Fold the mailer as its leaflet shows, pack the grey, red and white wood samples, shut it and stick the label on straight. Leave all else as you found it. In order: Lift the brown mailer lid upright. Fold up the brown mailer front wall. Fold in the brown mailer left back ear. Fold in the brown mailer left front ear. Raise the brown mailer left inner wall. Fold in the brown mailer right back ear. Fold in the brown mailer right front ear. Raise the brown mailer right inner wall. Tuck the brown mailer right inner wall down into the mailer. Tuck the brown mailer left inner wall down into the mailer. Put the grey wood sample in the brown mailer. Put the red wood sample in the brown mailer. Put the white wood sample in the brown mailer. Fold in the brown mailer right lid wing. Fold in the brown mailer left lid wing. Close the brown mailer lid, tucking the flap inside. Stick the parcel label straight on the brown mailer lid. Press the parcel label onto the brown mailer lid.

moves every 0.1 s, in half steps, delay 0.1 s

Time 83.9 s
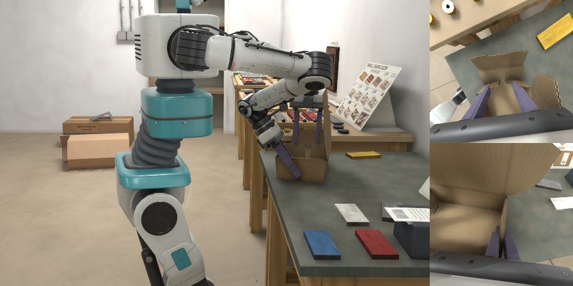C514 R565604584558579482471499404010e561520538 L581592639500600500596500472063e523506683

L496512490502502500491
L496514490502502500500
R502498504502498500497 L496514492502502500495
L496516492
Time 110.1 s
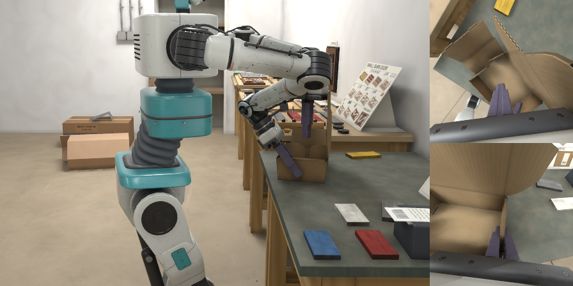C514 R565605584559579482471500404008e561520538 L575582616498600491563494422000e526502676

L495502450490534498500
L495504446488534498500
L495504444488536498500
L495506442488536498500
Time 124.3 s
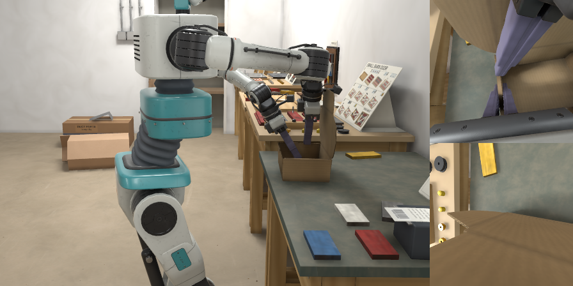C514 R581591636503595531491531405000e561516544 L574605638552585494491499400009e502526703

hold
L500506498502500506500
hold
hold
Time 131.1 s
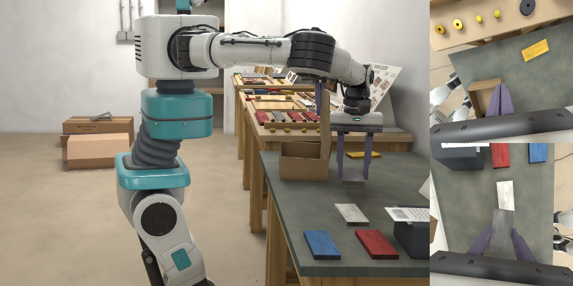C514 R585589539501600500403501524054e544507477 L595568646499599484599499487002e524507681

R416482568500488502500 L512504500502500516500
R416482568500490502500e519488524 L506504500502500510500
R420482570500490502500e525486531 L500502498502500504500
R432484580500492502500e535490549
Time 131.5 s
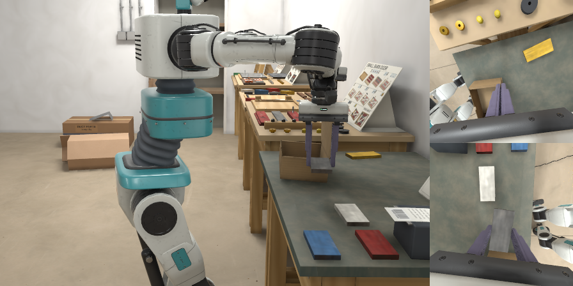C514 R567585554501600500401501516044e548504482 L596568646492599485599506488002e528506672

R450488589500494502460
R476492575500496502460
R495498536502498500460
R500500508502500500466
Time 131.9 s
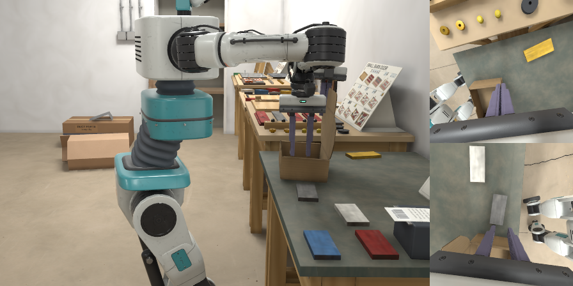C514 R560584568501600499401501513012e555504494 L596568646492599485599506488002e528506672

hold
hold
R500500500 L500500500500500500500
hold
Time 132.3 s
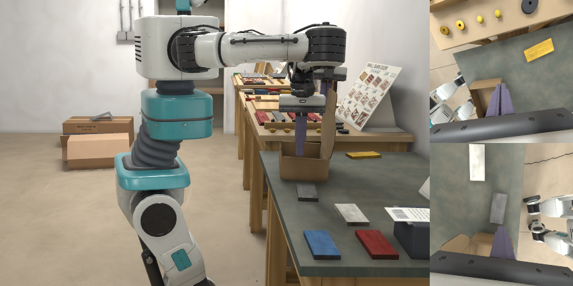C514 R560584568501600500401501513000e555504494 L596568646492599485599506488002e528506672

hold
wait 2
R506512480500500500540
R511524460500500500540
R513530452500502502540
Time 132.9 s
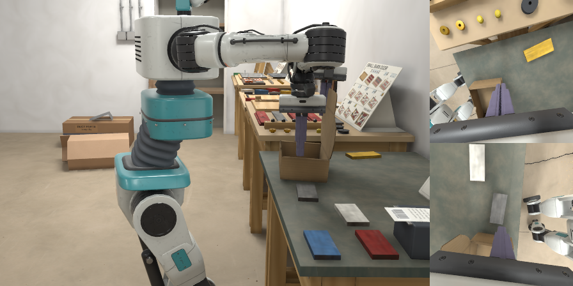C514 R561585565501600500401501513000e553505490 L596568646492599485599506488002e528506672

R511532456500502502540
R511536464500500500540
R507542472500500500540
R506556484500500500537
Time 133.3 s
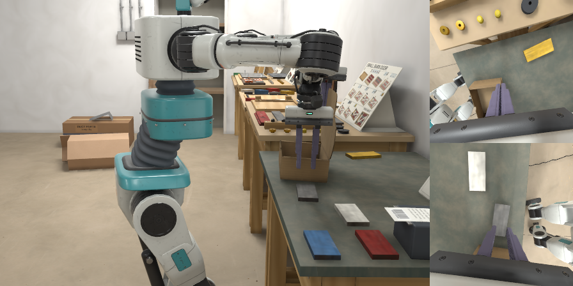C514 R564593556500600500401500514049e549509484 L596568646492599485599506488002e528506672

R502568492
R500564498
R500550500500500498460
R500530502500500498460e504506506
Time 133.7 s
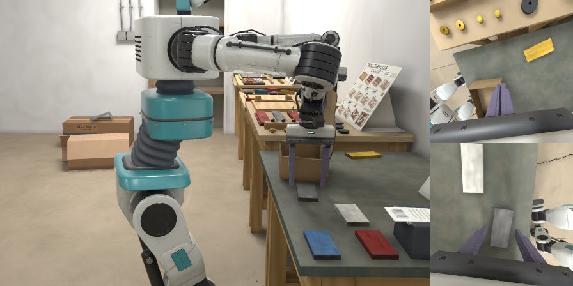C514 R564607555500600500401500514076e550515485 L596568646492599485599506488002e528506672

R500512500500500500460
R500504500
hold
R500500500500500500460
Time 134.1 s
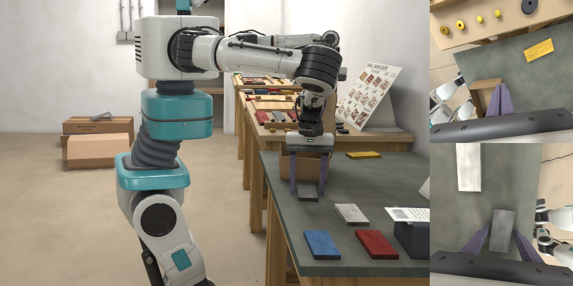C514 R564609555500600500401500514054e550515486 L596568646492599485599506488002e528506672

R500498500500500500490
R500498500500500500490
R500500500500500500490
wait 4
R498456502e498474494
R496412506e496456488
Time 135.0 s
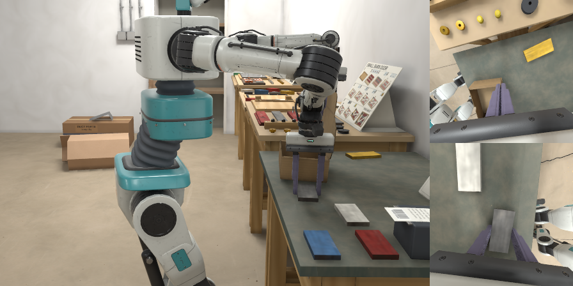C514 R564608554500600500401500514054e550513485 L596568646492599485599506488002e528506672

R486398516e502452500
R475412531498498500500e512466514
R481432554e525474541 Le500498500
R492456576500498502500e538482569
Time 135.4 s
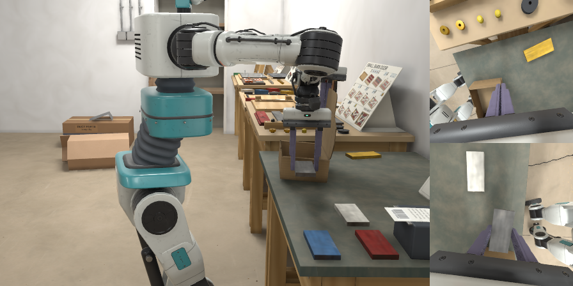C514 R560588560501600500401501513054e552505489 L596568646492599485599506488002e528505672

R504478592e540490585
R514494598
R518500600
R520498604 L500500500
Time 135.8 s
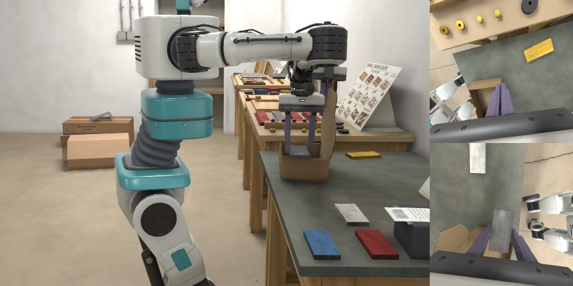C514 R562583580500600499401500512054e561504509 L596568646492599485599506488002e528506672

R518502602
R518502600
R516510588
R514520570
